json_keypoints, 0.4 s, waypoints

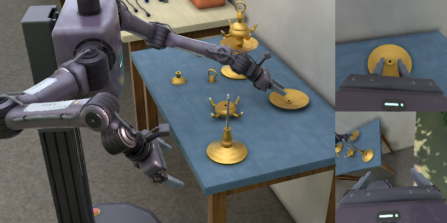R 295 -493 1064, 57 37 -73, 24 -93 -28, 110. L 740 219 849, 81 -5 -58, -5 -100 0, 37. Base. Camera 307 -1537 1910, -1 84 -54, 100 -1 -4
{"right": {"points": [226.1, -537.2, 1151.8, 278.8, -432.3, 1082.3, 310.4, -552.9, 1045.6]}, "left": {"points": [642.7, 224.8, 918.8, 738.7, 190.9, 849.2, 741.8, 247.6, 849.0]}, "base": [0.0, 0.0, 0.000]}

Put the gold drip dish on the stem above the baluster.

{"right": {"points": [226.0, -537.2, 1151.9, 278.6, -432.3, 1082.3, 310.2, -553.0, 1045.7]}, "left": {"points": [667.9, 223.9, 878.4, 764.5, 191.0, 809.1, 767.1, 247.8, 809.1]}, "base": [-0.1, 0.1, 0.000]}
